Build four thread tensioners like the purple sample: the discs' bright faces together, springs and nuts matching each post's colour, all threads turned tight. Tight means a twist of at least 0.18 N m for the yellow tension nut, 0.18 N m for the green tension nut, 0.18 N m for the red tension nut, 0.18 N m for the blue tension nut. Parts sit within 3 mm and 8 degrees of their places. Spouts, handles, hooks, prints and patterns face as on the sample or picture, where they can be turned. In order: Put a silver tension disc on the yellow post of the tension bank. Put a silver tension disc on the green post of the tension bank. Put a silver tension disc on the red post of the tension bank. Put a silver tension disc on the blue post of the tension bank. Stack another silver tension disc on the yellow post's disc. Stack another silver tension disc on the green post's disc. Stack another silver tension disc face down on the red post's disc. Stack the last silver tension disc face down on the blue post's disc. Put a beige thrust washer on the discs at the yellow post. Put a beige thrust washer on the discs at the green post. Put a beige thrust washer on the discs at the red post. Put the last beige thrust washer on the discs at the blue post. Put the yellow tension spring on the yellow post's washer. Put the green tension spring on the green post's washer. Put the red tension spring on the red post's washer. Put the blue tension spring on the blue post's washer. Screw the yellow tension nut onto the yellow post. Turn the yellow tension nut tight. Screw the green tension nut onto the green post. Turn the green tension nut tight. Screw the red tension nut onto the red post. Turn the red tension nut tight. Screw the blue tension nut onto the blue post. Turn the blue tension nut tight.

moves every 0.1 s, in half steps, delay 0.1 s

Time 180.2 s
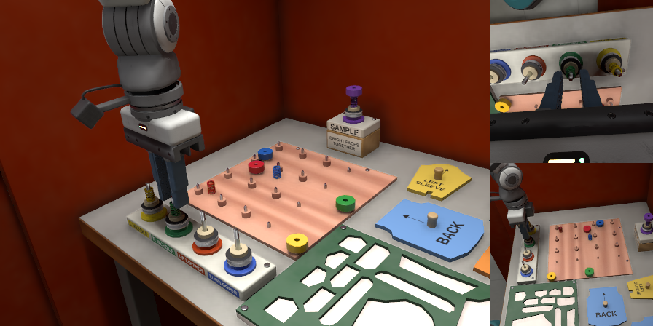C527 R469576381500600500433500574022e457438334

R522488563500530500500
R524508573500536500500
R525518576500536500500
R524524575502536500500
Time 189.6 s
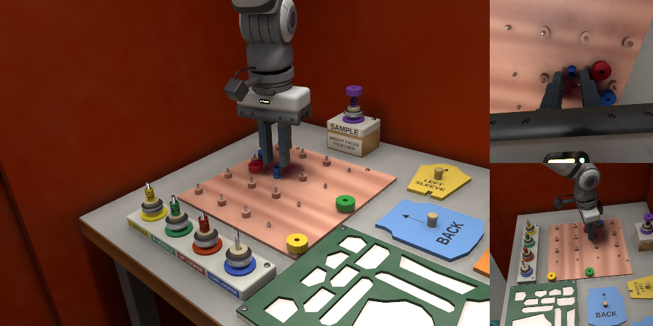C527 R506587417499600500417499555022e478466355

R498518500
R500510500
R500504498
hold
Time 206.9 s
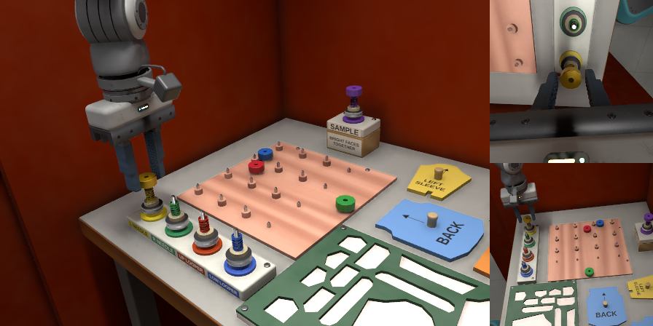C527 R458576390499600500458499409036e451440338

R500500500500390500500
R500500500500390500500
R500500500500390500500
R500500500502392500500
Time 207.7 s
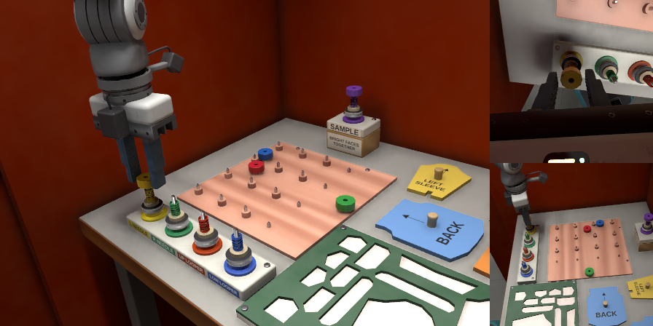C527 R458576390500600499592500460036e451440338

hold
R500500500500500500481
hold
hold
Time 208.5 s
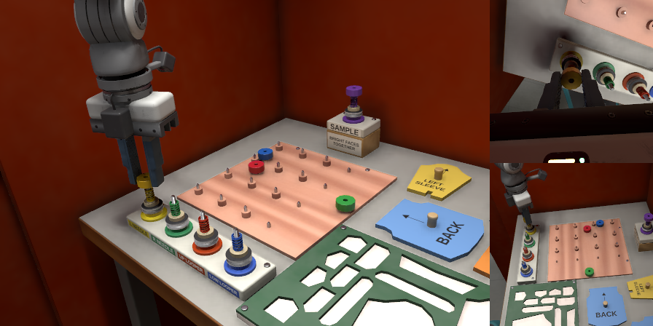C527 R458576390500600499590500457026e451440338

R500500498500606500500
R500500500500610500500
R500500500500610500500
R500500500500610500500
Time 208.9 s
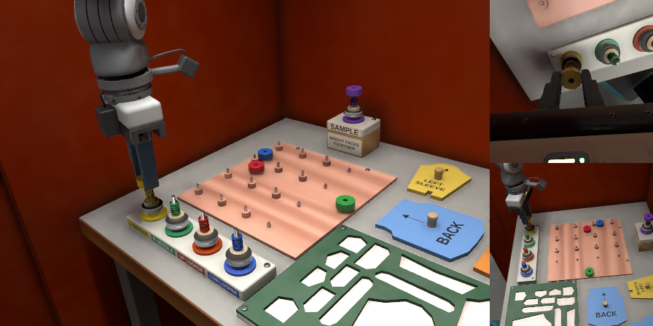C527 R458576390500600499533499406026e451441338

R500500500500610500500
R500500500500610500500
R500500500500610500500
R500500500500608500500
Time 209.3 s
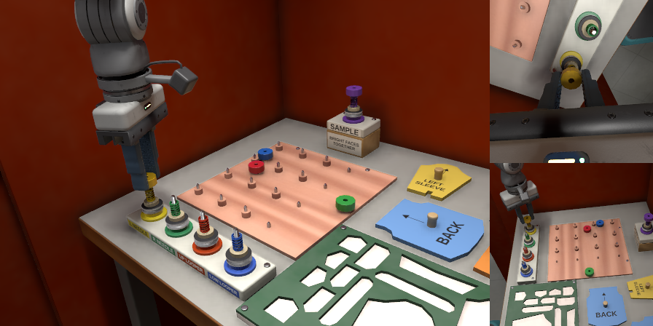C527 R458576390499600499453499412026e451441338

R500500500500608500500
R500500500500610500500
R500500500500610500500
R500500500500610500500
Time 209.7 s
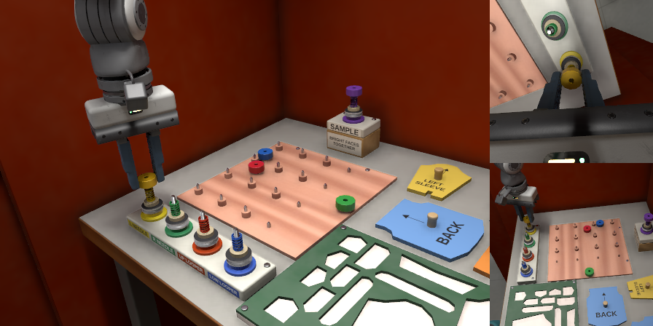C527 R458576390499600500403499475026e451440338

R500500500500610500500
R500500500500610500500
R500500500500610500500
R500500500500610500500
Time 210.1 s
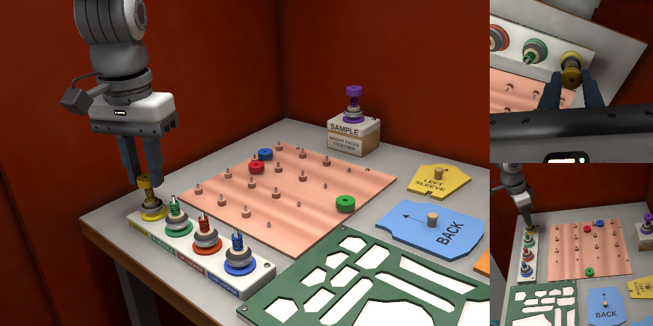C527 R458576390500600500416500555026e451440338

R500500500500610500500
R500500500500610500500
R500500500500610500500
R500500500500610500500
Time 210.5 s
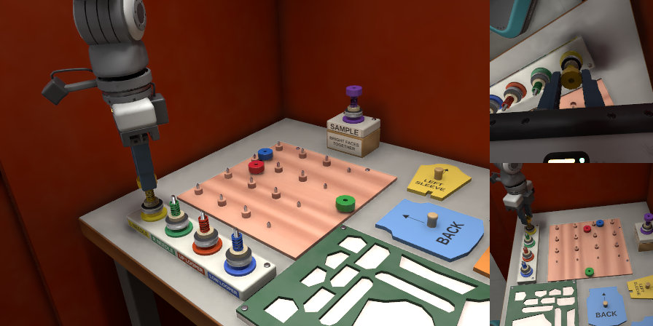C527 R458576390500600500484500599026e451440338

R500500500500610500500
R500500500500608500500
R500500500500608500500
R500500500500610500500
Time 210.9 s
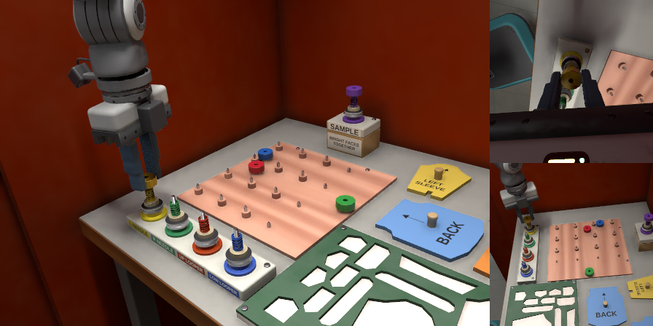C527 R458576390500600499562500579026e451441338

R500500500500610500500
R500500498500602500510
R500500498500564500500
R500500498500524500500
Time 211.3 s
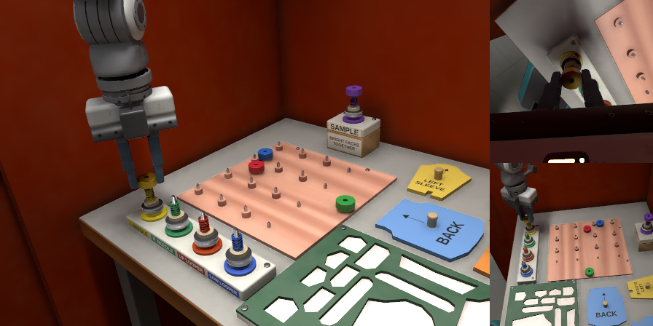C527 R458576390500600499599500514027e451441338

hold
hold
hold
R500498500500452500500
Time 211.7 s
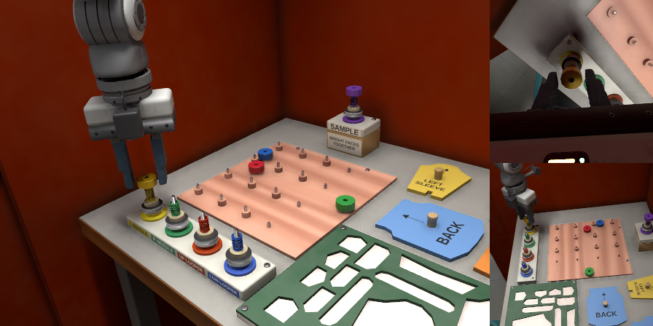C527 R458576390500600499600500509036e451441338

R500498500500406500500
R500500500500392500500
R500500500500392500500
R500500500500390500500
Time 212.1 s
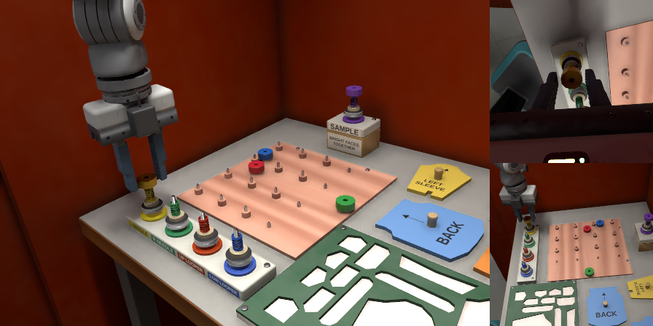C527 R458576390500600499566500575036e451441338

R500500500500390500500
R500500500500390500500
R500500500500390500500
R500498500500390500500
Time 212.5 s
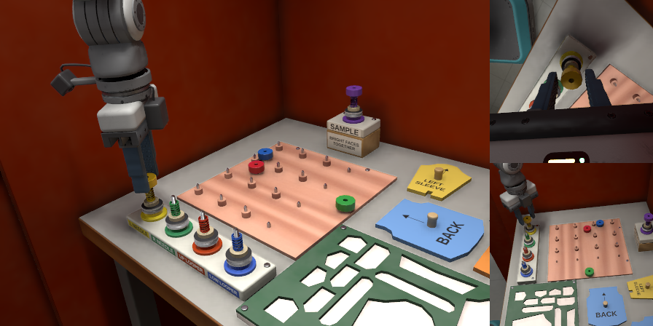C527 R458576390500600500489500599036e451440338

R500498500500390500500
R500500500500392500500
R500500500500392500500
R500500500500390500500
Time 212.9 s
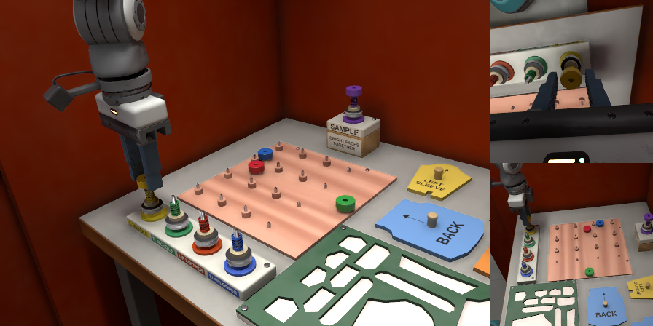C527 R458576390500600500419500559036e451440338

R500500500500390500500
R500500500500390500500
R500500500500390500500
R502498500500390500500
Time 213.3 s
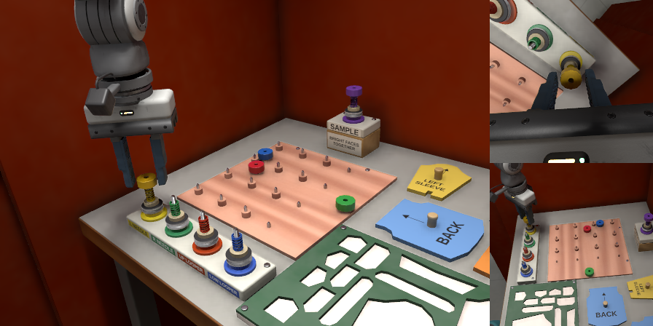C527 R457576390499600500402499480036e451441338

R502498500500390500500
R500500498500392500500
R500500498500392500500
R500500500500390500500
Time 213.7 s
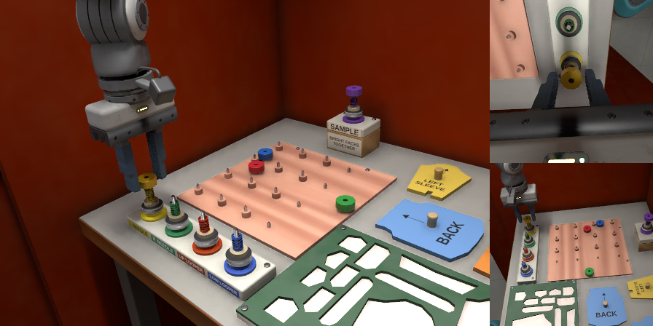C527 R458576390499600499448498414036e451441338

R500500500502390500500
R500500500502390500500
R500498500500390500500
R500500500500390500500
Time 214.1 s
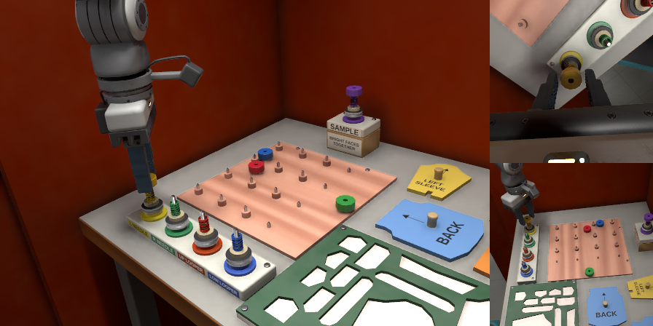C527 R458576390499600499529499404036e451441338

R500500500500390500500
R500500500500390500500
R500500500502398500500
R500500500502438500500
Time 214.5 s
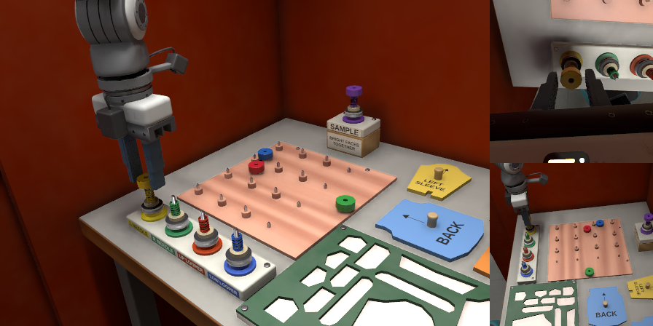C527 R458576390500600499589500455036e451441338

R500498500500478500500
hold
R500500500500500500481
hold
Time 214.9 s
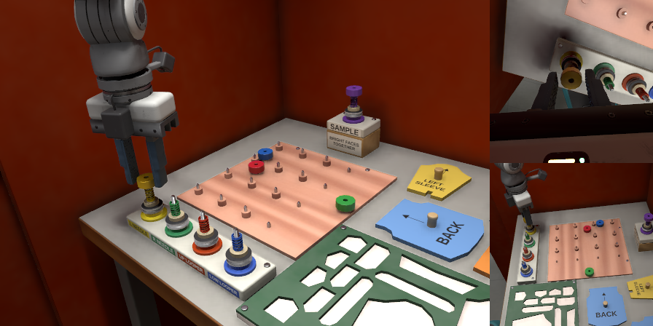C527 R458576390500600499593500464034e451441338

hold
hold
R500500498500508500500
R500500498500548500500
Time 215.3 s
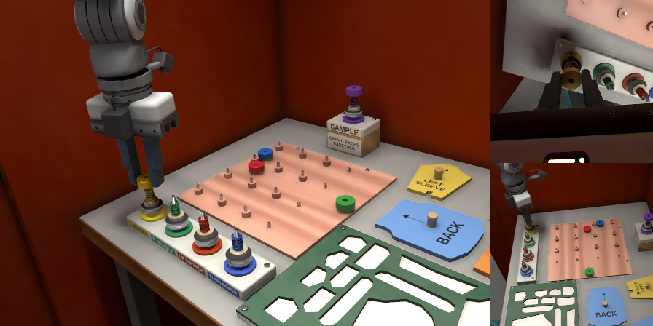C527 R458576390500600499592500462026e451441338

R500500498500588500500
R500500498500606500500
R500500498500610500500
R500500498500610500500
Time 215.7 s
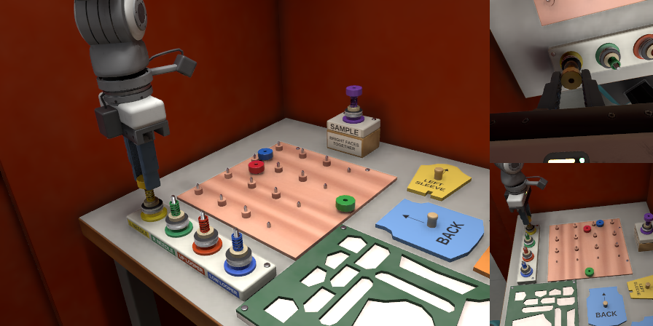C527 R458576390500600499543499410026e451441338

R500500500500610500500
R500500500500610500500
R500500500500610502500
R500500500500608502500
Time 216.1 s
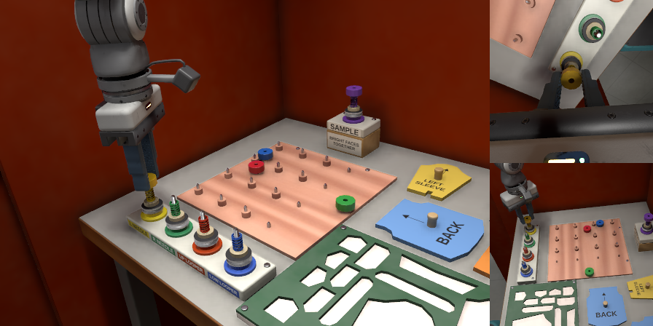C527 R458576390499600499462499408026e451441338

R500500500500608500500
R500500500500610500500
R500500500500610500500
R500500500500610500500
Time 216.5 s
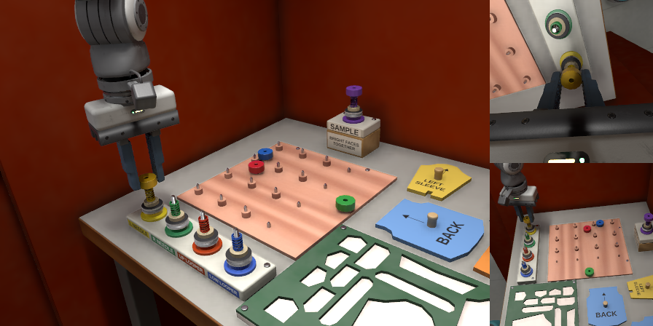C527 R458576390499600500406499465026e451441338

R500500500500610500500
R500500500500610500500
R500500500500610500500
R500500500500610500500
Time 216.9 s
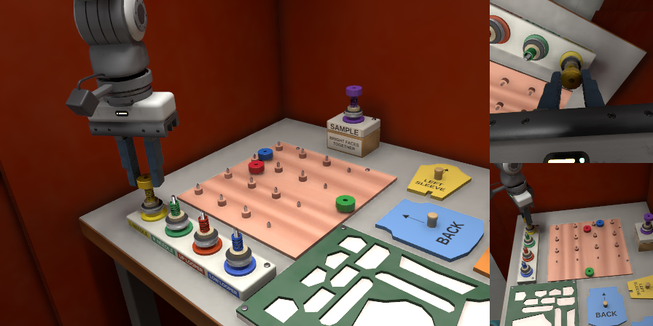C527 R458576390500600500411500546026e451440338

R500500500500610500500
R500500500500610500500
R500500500500610500500
R500500500500610500500
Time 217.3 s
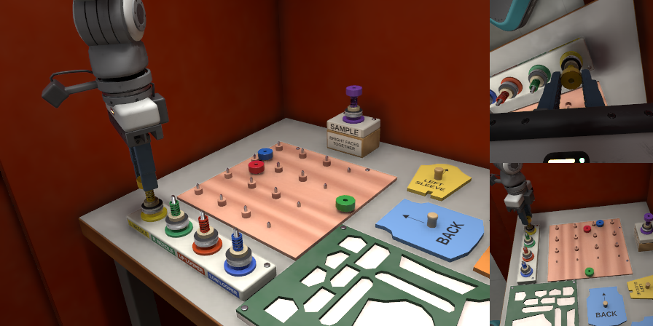C527 R458576390500600500474500597026e451441338

R500500500500608500500
R500500500500608500500
R500500500500610500500
R500500500500610500500
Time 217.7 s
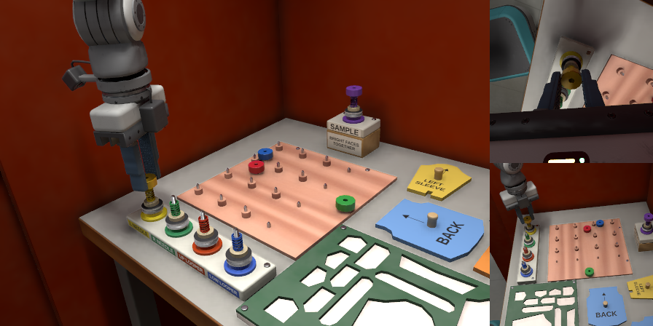C527 R458576390500600499553500584026e451441338

R500500500500610500500
R500500498500610500500
R500500498500602500510
R500500498500564500500
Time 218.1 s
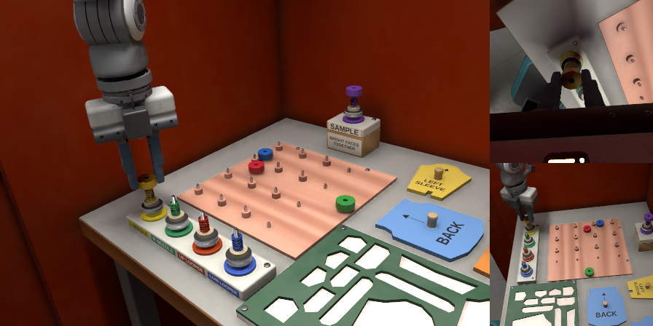C527 R458576390500600499598500520026e451441339

hold
hold
R500498502500500500500
hold
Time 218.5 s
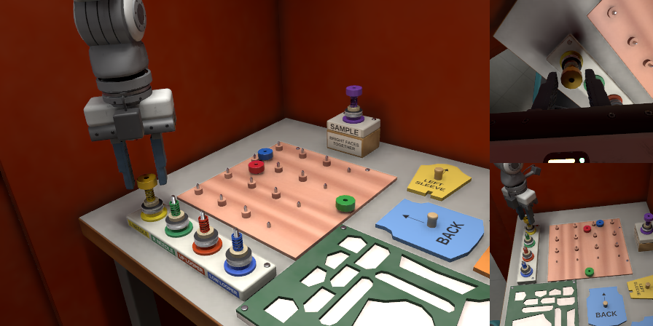C527 R458576390500600499600500510036e451441339

R500500500
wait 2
R500500500500454500500
R500498500500408500500
R500498500500392500500
